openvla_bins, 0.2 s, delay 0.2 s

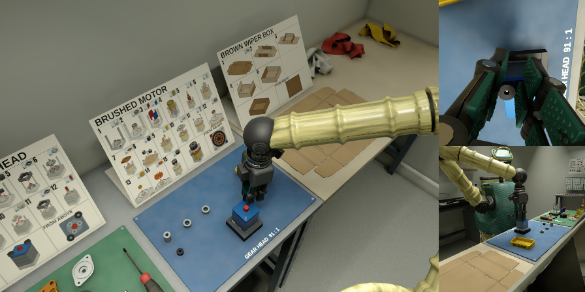R 93 130 935, -2 67 74, 34 70 -62, 19. Camera 890, 1 -67 -74

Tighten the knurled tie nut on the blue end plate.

128 129 128 127 140 141 66
